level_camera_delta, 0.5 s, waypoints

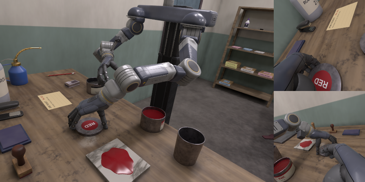R -60 281 717, 64 59 -49, -55 -9 -83, 96, tips 15 -18 120, 21 111 121, 4 112 122, -13 113 118, -28 110 98. L -132 388 509, -5 100 2, 100 5 2, 96, tips 15 14 122, 21 -100 125, 4 -100 125, -12 -94 122, -28 -95 107. Camera 1280, 5 41 91, 99 -11 0

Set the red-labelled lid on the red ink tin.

R500500500t500500500i500500500m500500500r500501500l500500500 L499486500500500501488t500491503i499503500m500500500r500500500l500500500
